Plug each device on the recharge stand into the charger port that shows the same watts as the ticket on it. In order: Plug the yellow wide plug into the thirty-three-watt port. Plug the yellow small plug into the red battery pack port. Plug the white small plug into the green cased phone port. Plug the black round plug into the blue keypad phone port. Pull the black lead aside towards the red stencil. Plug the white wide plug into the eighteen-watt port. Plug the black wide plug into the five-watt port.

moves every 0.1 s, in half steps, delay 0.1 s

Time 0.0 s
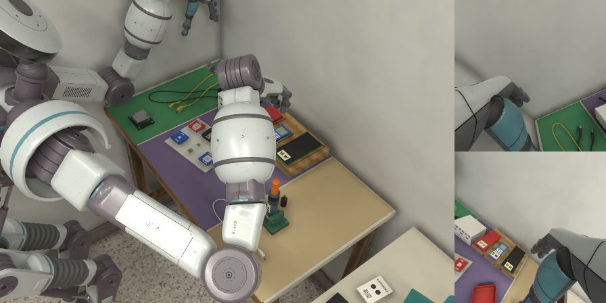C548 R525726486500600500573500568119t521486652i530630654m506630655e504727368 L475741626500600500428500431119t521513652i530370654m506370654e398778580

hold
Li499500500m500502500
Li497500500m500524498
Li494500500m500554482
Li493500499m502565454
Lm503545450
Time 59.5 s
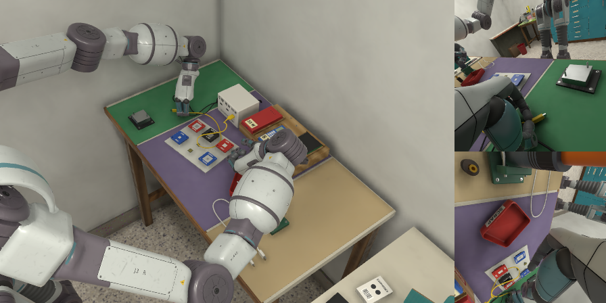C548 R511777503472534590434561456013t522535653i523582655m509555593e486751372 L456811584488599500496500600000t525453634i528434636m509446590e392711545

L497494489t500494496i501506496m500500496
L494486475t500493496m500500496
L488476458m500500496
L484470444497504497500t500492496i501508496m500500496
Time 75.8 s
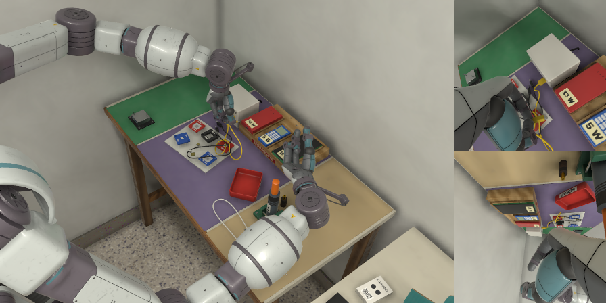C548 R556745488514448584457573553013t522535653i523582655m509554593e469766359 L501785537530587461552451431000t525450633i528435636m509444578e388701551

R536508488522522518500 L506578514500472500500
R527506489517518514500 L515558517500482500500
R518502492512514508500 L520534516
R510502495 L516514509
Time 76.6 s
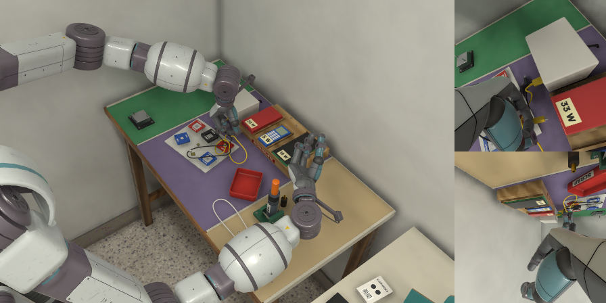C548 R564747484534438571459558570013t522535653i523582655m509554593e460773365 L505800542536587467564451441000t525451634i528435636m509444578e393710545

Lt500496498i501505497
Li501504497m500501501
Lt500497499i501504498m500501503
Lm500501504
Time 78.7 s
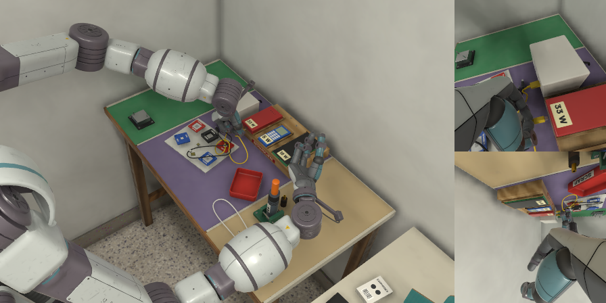C548 R564747484534438571459558570013t522535653i523582655m509554593e460773365 L508801544543589489565460436000t525451634i528435636m509444579e395710543

L501496501
L503494503500498500500
L504494501
hold
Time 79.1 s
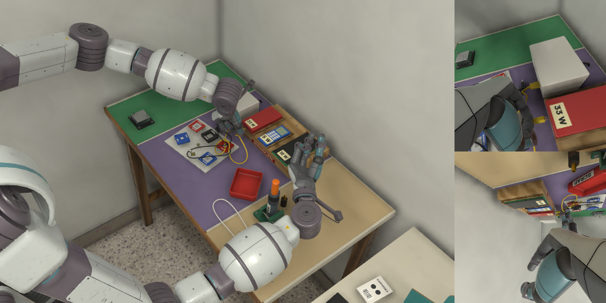C548 R564746484534438571459558570013t522535653i523582655m509554593e460773365 L509800544544589489566460436000t525451634i528435636m509444579e396709543

hold
hold
Lt501491495i502509494
Li502510494
L503500503499500501500
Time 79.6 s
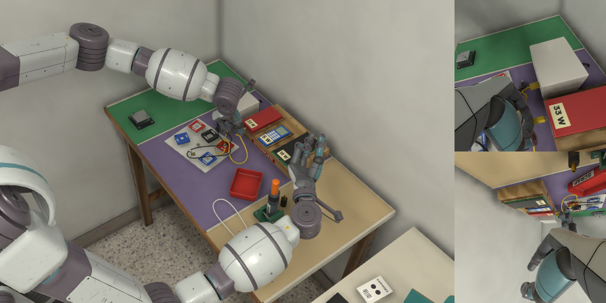C548 R564746484534438571459558570013t522535653i523582655m509554593e460773365 L509800544544589489566460436000t525451633i528435636m509444579e396709543

L507500504
L507500504
L507500504
Lt501489494i502511493
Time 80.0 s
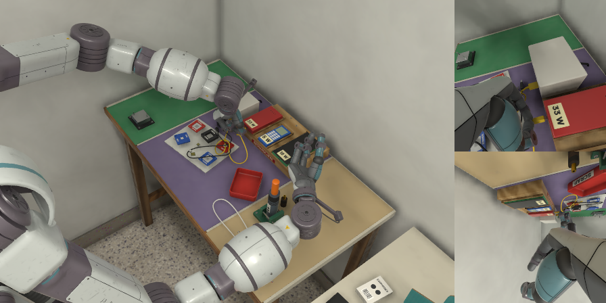C548 R564746484534438571459558570013t522535653i523582655m509554593e460773365 L509800544543590489566460436000t525451633i528435636m509444579e397709543

L509500505503500500500t501487493i503513492
L511500505514500508500t501485492i502515491
L516498504525500518500t500483490i501516489
L514504500530500523500t502482489i504518488
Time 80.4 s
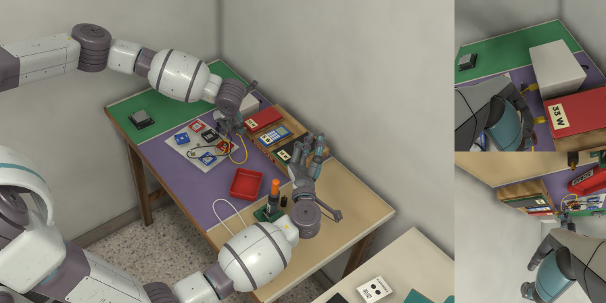C548 R564746484534438571459558570013t522535653i523582655m509554593e460773365 L509800544540592494567467434000t525450633i528435636m509444579e399709542

L514502500530500523500t502482489i504519487
L514502500532500522500
L513502501533500523500
L513502501533500523500
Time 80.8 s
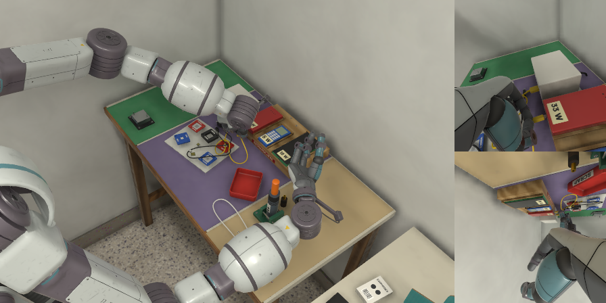C548 R564746484534438571459558570013t522535653i523582655m509554593e460773365 L510801544525596515571493430000t525450633i528435636m509444579e411708533

L513502501532500525500
L513504501532500525500
L514504500533500523500
L511506500533500523500
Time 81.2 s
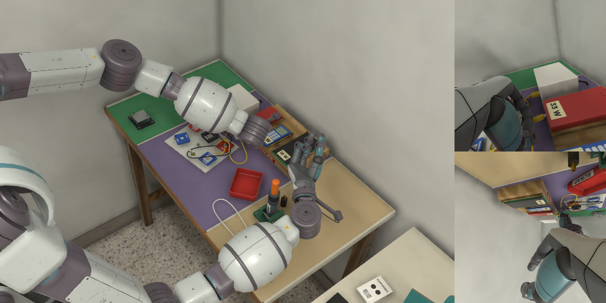C548 R564746484534438571459558570013t522535653i523582655m509554593e460773366 L510801544507592539569524432000t525450633i528435636m509444579e425710517

L511506500532502522500
L510504501519502515500
L509502503507500507500
hold
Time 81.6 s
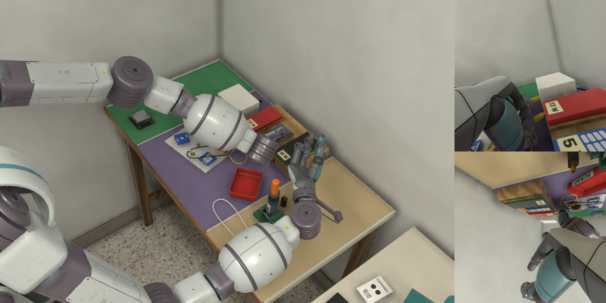C548 R564746484534438571459558570013t522535653i523582655m509554593e460773365 L511801544498586552566540437000t525450633i528435636m509444579e431713506

hold
hold
hold
hold
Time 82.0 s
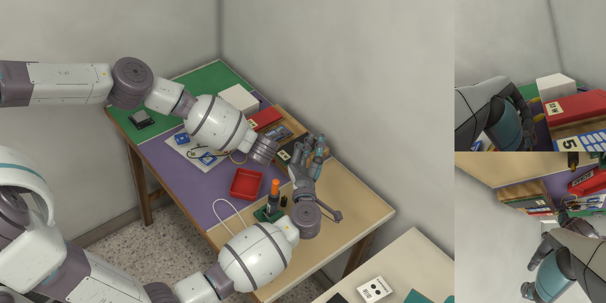C548 R564746484534438571459558570013t522535653i523582655m509554593e460773365 L511801544497585552566540437000t525450633i528435636m509444579e432713505

hold
L503500508
L503496511t503478486i505522484
L506494514i505523483
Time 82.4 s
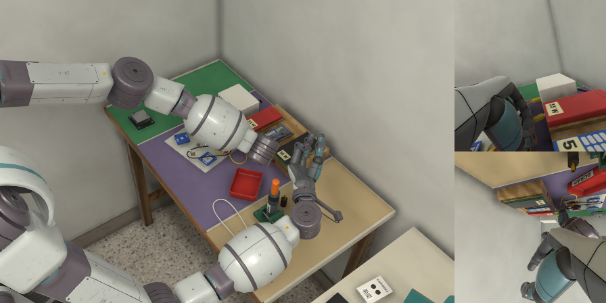C548 R564746484534438571459558570013t522535653i523582655m509554593e460773365 L510800545497585552566540437000t525450633i528435636m509444579e431713506

L509496514t503478485
L513500512
L517500514
L520500516499500501500
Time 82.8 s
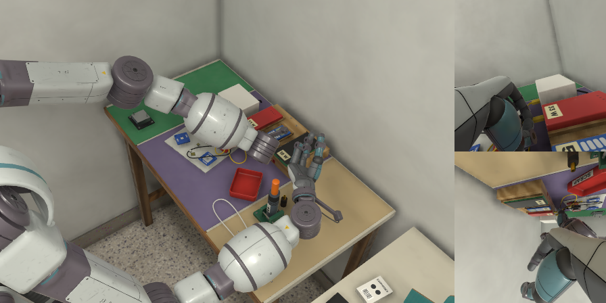C548 R564746484534438571459558570013t522535653i523582655m509554593e460773365 L511800546497586551566540437000t525449633i528435636m509444579e432713506

L523500519
L525500521
hold
hold
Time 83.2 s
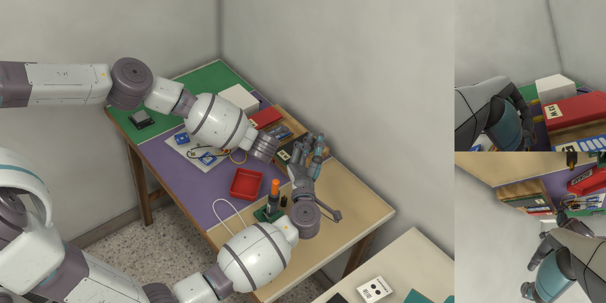C548 R563745484534438571459558570013t522535653i523582655m509554593e460773365 L511800546496586551566540437000t525449633i528434636m509444579e432713505

L523502519501500501500
hold
hold
L516502515
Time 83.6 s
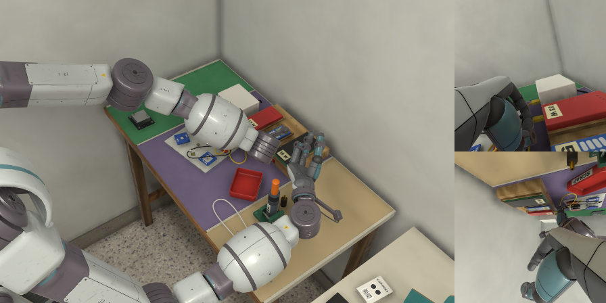C548 R563745484534438571459558570013t522535653i523582655m509554593e460773365 L511800546496586551566541437000t525449633i528434636m509444579e433713504

L510502510
L504502504
L500502500
L496500499
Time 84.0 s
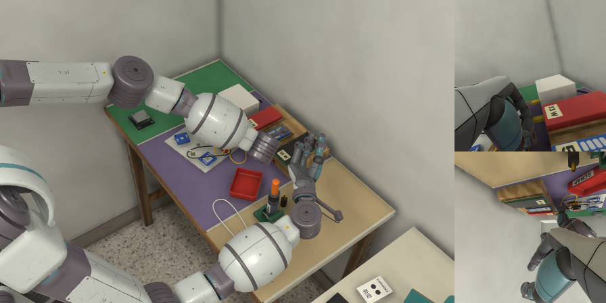C548 R564746484534438571459558570013t522535653i523582655m509554593e460773365 L511800546496586552566541437000t525449633i528435636m509444579e432713506

L493500496
Lt503479486i505522484
Lt502483489i504519487m500500498
Lt501487492i503516490m500499497
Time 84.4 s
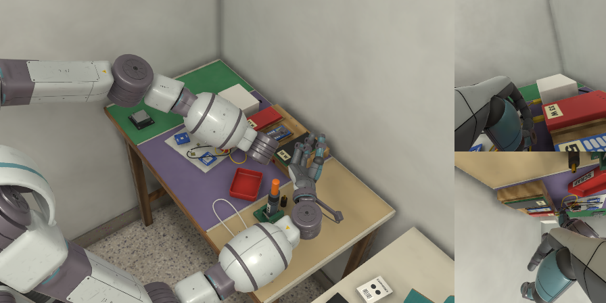C548 R564747484534438571459558570013t522535653i523582655m509554593e460773365 L510800545496586551566541437000t525449633i528435636m509444579e431712507

Lt501490494i503512493m500499498
Lm500500501
hold
hold
hold
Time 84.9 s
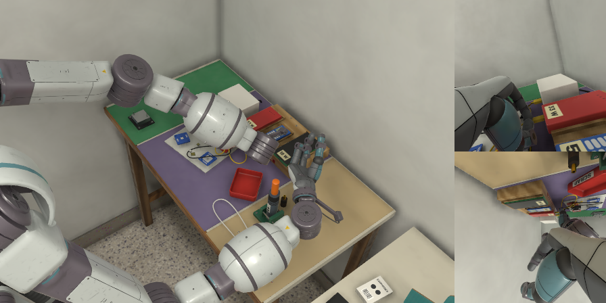C548 R564747484534438571459558570013t522535653i523582655m509554593e460773365 L509800545496586551566541437000t525450633i528435636m509444578e431712507

hold
Lt501493495i502509494m500501502
Lt500501498i500499497m500502508
Lt499509501i499490499m500501508
Lt499510500i498488500m500502510
Lt500510501m500500504
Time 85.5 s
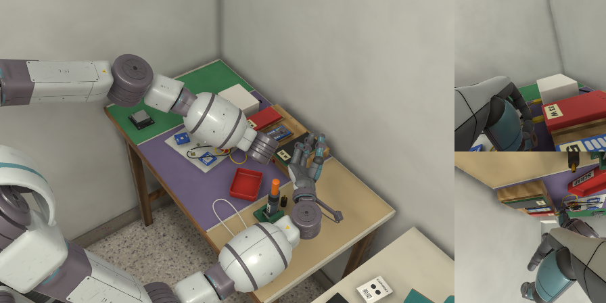C548 R564747484534438571459558570013t522535653i523582655m509554593e460773365 L509800545496586551566541437000t524455633i527429634m509445586e431712507

Lt500507500m500500506
Lt500503500i500499500
Lt500499500
hold
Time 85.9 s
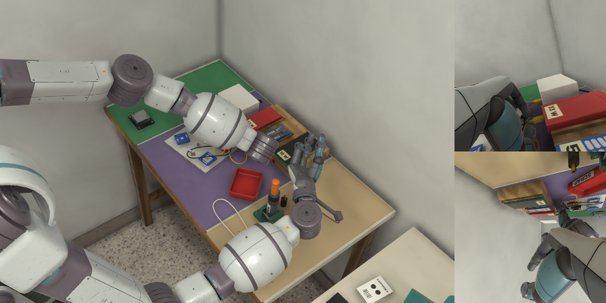C548 R564747484534438571459558570013t522535653i523582655m509554593e460773365 L509800545496586551566541437008t524463633i526422635m509446593e431712507

hold
R511500486499500504500 L498484490
R526500470497498509500 L495470479499502499500
R541500451496498510500 L495456473493510496500
R551502438495498514500 L495454470489520495500
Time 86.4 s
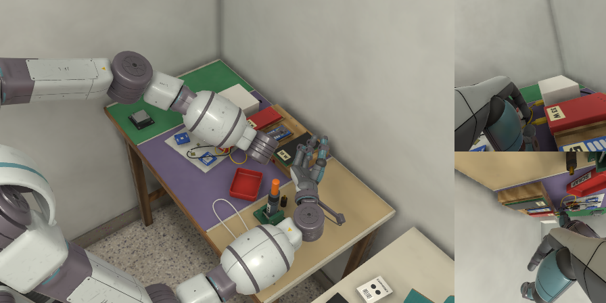C548 R567747481535440572457557570013t522535653i523582655m509554593e462772363 L509797543497586551565541436006t524461633i526422635m509446593e430710510

R557504430493498519500 L495448473486528492500
R562500429493496519500e540472466 L498444473481532491500
R563502427493496519500e540468469 L500444465480532492500e464426565
R563504428493498519500e540466469 L502454455481532493500e473426549
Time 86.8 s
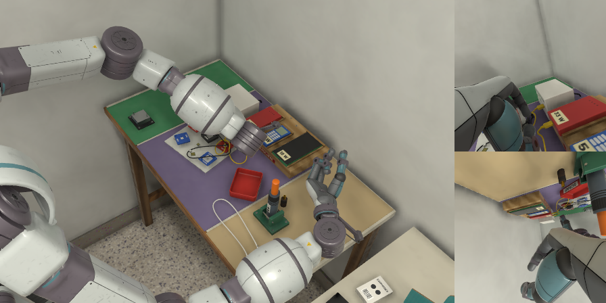C548 R579747467541447575449555566013t522535653i523582655m509554593e469767356 L509786537511590542554530422006t524461633i526422635m509446593e422699525

R560502428492498517500e540464469 L503464442481534493500
R553504435493498516500 L504476432482534496500
R541502451496498513500 L506482423480534498500
R529496469497498509500 L509484421482534499500
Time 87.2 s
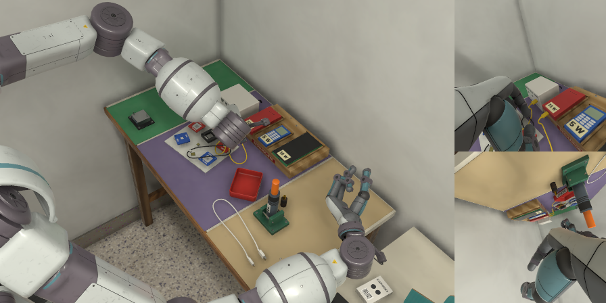C548 R591749453545457578441551563013t522535653i523582655m509554593e477760350 L510779524523594526534518408006t524461633i526422635m509446593e417687534

R515500484 L508490416484536499500
L507492411486536500500
L506494404486536503500
L506494401487538505500
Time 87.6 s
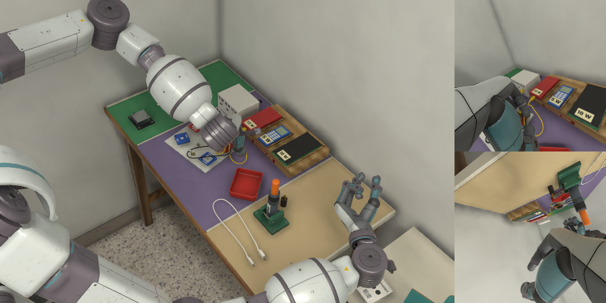C548 R595749448546460579438549561013t522535653i523582655m509554593e480756348 L512777506528596509510507401006t524461633i526422635m509446593e416684536

L504496397490538505500
L506498395492536506500
L503500392496534507500
L500502392497532509500e529514469
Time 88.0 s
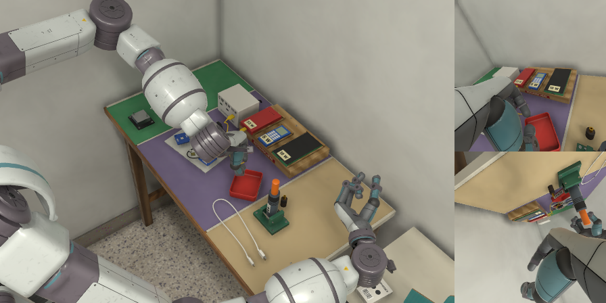C548 R595749448546459579438549561013t522535653i523582655m509554593e480757348 L513776483525597495483499402006t524461633i526422635m509446593e419683533

L498506391500532508500e532518464
L497512393503530508500
L494516393506528508500
L491526396507528510500
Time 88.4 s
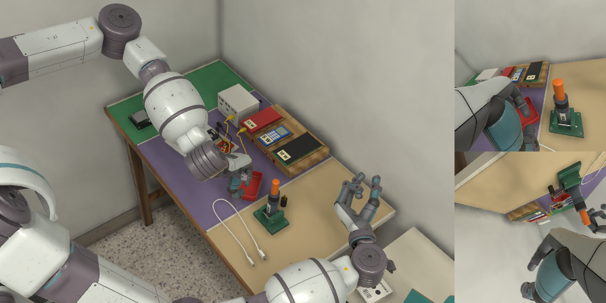C548 R595749448546459579438549562013t522535653i523582655m509554593e480756348 L512778458516598491458499409006t524461633i526422635m509446593e429685521

L492540401510526507500
L492556413511524505500
L491576437514522505500
L493586461514520505500e509576456
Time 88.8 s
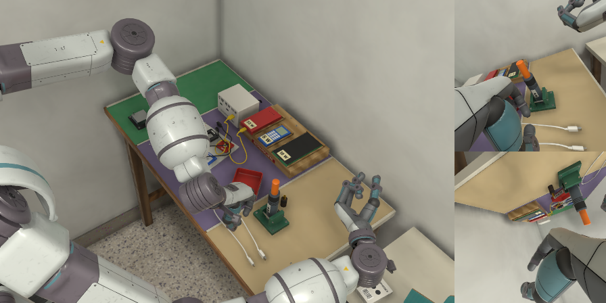C548 R595749448546459579438549562013t522535653i523582655m509554593e480757348 L510787438509600497442503419006t524461633i526422635m509446593e438690507

L495576476511514503500e489594476
L494558486508510500500e484582488
L498528496e489542495
R500498500 Le494516500
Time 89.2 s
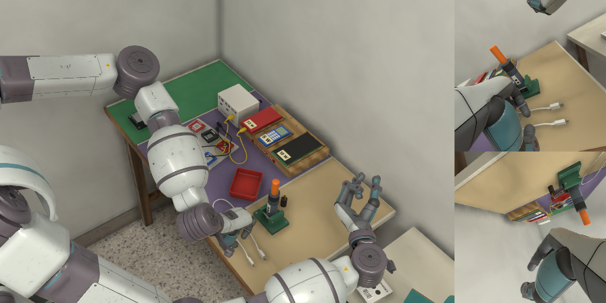C548 R595749448546460579438549561013t522535653i523582655m509554593e480757348 L509801434507600504435507425006t524461633i526422635m509446593e437704503

hold
L499502499
hold
hold
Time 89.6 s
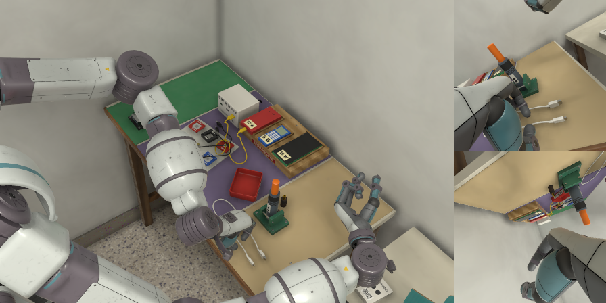C548 R595749448546459579438549561013t522535653i523582655m509554593e480757348 L509802433507600505434508425006t524461633i526422635m509446593e436706503

hold
R500500500
hold
R501498501
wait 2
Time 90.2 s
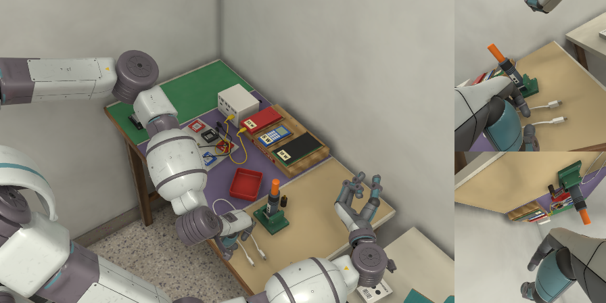C548 R595749449546459579438549562013t522535653i523582655m509554593e480756348 L509802433507600505434508425006t524461633i526422635m509446593e436706503

L512512490e495528487
L525524480500498500500e492554473
L526534475e489568468
L524534481500498500500e486566471
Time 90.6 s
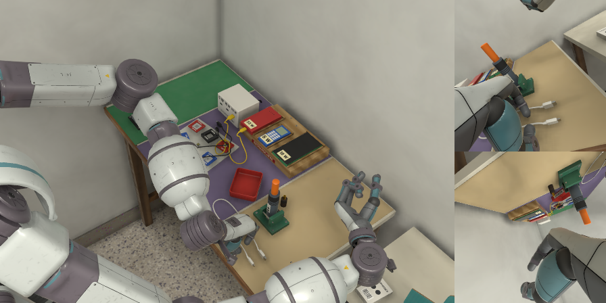C548 R595749449546459579438549561013t522535653i523582655m509554593e480756348 L512805431507600504435508425006t524461633i526422635m509446593e435711500

L514534488e480564478
L507530496e477556486
L501518499e483534495
hold
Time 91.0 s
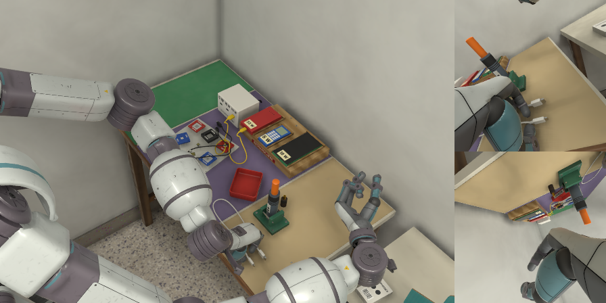C548 R595748449546459579438549561013t522535653i523582655m509554593e480756348 L515812428506600505435507424006t524461632i526422635m509446593e432724496

Lt500501501
hold
Li500501500
R500500500 L499500501t500497501i500505500e496508502
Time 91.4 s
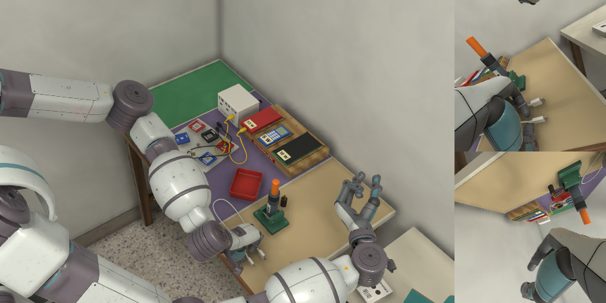C548 R595749449546459579438549561013t522535653i523582655m509554593e480756348 L515812428507600504435508424005t524460632i526422635m509446593e431726495

L500494500e492512500
Lt500496501i501505500e494510500
L501496501t500497500i501505500
Lt500497500i500505500
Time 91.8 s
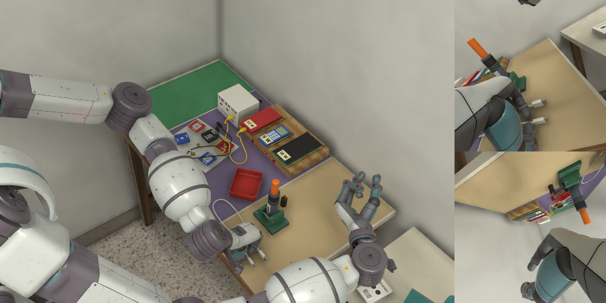C548 R595748449546459579438549562013t522535653i523582655m509554593e480756348 L515811428507600505435508424000t524457633i527428635m509446593e430727496

Lt500497500i500505500
Lt500496500i500505500
Lt500496500
Lt500496500i500503500
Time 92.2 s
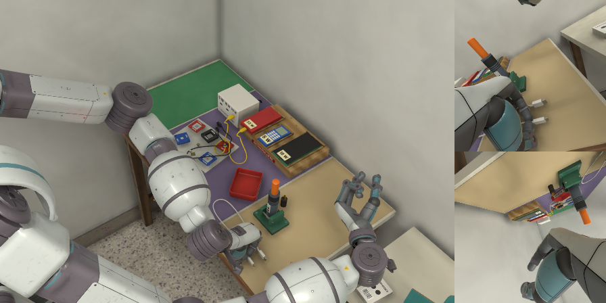C548 R595748449546459579438549562013t522535653i523582655m509554593e480756348 L515811429507600505435508424000t524453634i528434636m509446593e430727496

Lt500495500i501505499
Lt500495499
Lt500498498i501503498
Lt500495497i501505496m500500497
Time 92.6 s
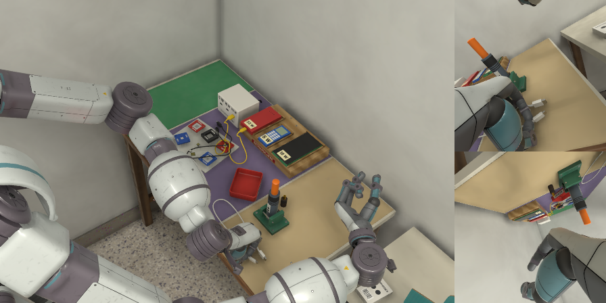C548 R595748449546459579438549562013t522535653i523582655m509554593e480756348 L515811429507600505435508424000t524451635i528434637m509446593e430727496

Lt500496498m500501496
L500500500t500496498i501504497m500501496
Lm500500496
L500490500t500494497i501506496m500500496e494508500
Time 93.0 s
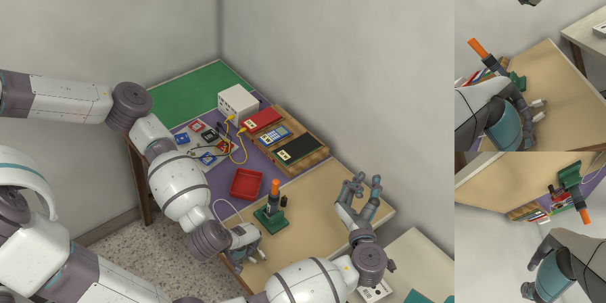C548 R595749449546459579438549562013t522535653i523582655m509554593e480756348 L515811428507600505435508424000t525452634i528434636m509447589e430727496

L500476500t500493497i501507496m500500496e493506504
L500464503496502499500m500500496e498486520
L500460506487506499500m500500496e494470541
L497458511476512499500t501492496i502508495m500500496
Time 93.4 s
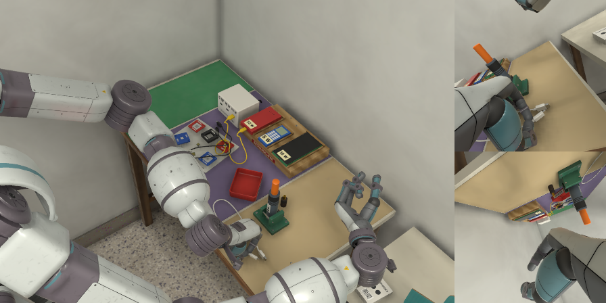C548 R595749448546459579438549562013t522535653i523582655m509554593e480756348 L515805429508600502434507425000t525451634i528434636m509446583e429727498

L493458516469516498500m500499497
L492456520465516497500t500491495i501509494
L491456521463516495500t500490495i501511494m500498498
L491454524462516497500t501489494i502512493
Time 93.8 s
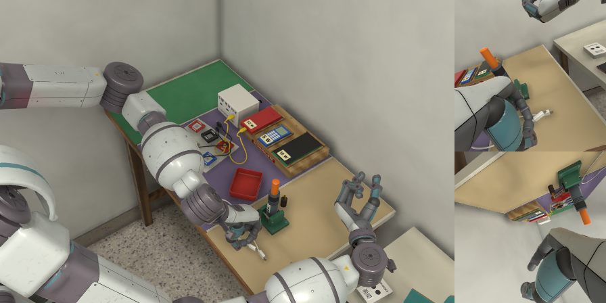C548 R595749449546459579438549561013t522535653i523582655m509554593e480756348 L514796431508598480427492432000t525451634i528434636m509445580e422722512

L489454526462516497500t502488493i503513492
L488450527460514495500t501486492i502514491
L487450529459514497500
R490500507498498496500 L485444533460512498500
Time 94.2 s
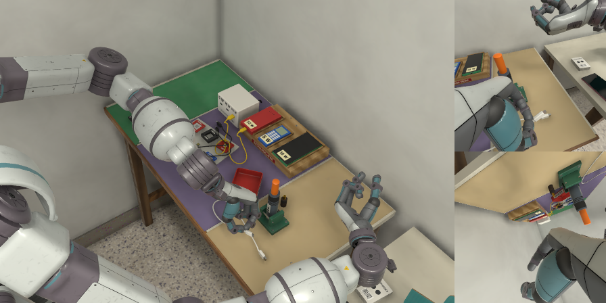C548 R595749449546459579438549561013t522535653i523582655m509554593e480756348 L512786435507588454420478445000t525451634i529435636m509444578e409720528

R479500516497492492500 L484436537459510500500
R464498529495486485500 L483430544459508503500
R450496541494480478500 L480424556460504504500
R441496548494476472500 L481422570463502507500
